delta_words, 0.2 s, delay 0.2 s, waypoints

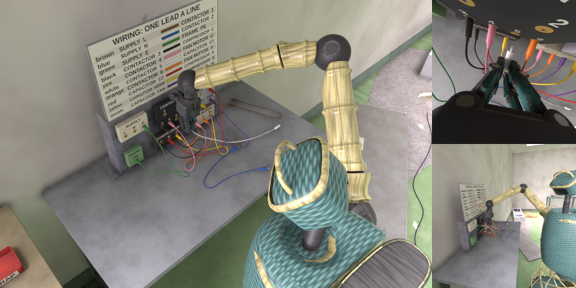R -115 1030 1104, -9 99 10, 74 0 67, 10. Base. Camera 1193, 0 72 70, 100 0 0

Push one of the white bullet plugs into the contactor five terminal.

R left 12 up 2 away 12 tipleft 1 close 10 B500500500
